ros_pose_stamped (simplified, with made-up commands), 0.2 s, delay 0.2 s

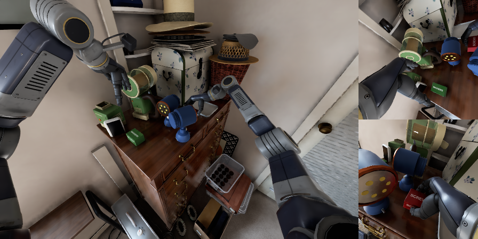R 649 -140 65, -20 39 -90, 64 75 18, 45, tips 15 15 124, 21 76 125, 4 75 125, -13 75 122, -27 75 110. L 543 135 250, 1 0 -100, -100 -1 -1, 96, tips 15 12 123, 21 -106 124, 4 -106 125, -13 -107 122, -28 -104 102. Camera 122 -38 448, 78 -6 -62, -9 -100 -2
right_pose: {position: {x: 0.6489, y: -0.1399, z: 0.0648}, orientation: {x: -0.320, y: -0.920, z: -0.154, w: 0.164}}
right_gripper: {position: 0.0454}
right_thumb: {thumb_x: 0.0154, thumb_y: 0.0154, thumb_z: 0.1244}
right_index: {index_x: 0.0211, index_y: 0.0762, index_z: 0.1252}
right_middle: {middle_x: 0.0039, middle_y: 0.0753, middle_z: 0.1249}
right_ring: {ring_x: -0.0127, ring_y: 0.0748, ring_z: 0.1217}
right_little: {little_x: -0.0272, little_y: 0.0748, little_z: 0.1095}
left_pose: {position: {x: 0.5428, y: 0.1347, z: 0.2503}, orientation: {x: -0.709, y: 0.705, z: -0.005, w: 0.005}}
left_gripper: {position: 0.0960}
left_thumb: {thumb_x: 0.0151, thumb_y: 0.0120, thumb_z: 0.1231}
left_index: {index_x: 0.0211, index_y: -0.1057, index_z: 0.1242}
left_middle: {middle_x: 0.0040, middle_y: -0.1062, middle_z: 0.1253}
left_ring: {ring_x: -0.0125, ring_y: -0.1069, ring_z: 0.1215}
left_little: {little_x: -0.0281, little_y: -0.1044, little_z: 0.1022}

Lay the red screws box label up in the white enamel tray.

right_pose: {position: {x: 0.6652, y: -0.1574, z: 0.0652}, orientation: {x: -0.409, y: -0.885, z: -0.167, w: 0.148}}
right_gripper: {position: 0.0305}
right_thumb: {thumb_x: 0.0155, thumb_y: 0.0308, thumb_z: 0.1219}
right_index: {index_x: 0.0210, index_y: 0.0685, index_z: 0.1241}
right_middle: {middle_x: 0.0040, middle_y: 0.0712, middle_z: 0.1240}
right_ring: {ring_x: -0.0124, ring_y: 0.0730, ring_z: 0.1218}
right_little: {little_x: -0.0270, little_y: 0.0747, little_z: 0.1095}
left_pose: {position: {x: 0.5428, y: 0.1345, z: 0.2503}, orientation: {x: -0.709, y: 0.705, z: -0.006, w: 0.005}}
